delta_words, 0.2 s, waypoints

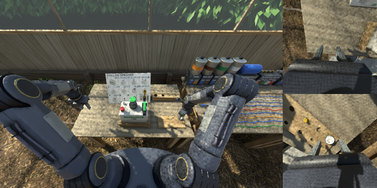R 344 734 393, 0 100 0, 71 0 70, 60. L -419 603 389, 1 100 1, 100 -1 0, 44. Base. Head 0 49. Camera 798, 0 75 66, 100 0 0

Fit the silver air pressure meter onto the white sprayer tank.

R right 2 near 1 tipaway 0 L right 0 tipaway 0 B500500500
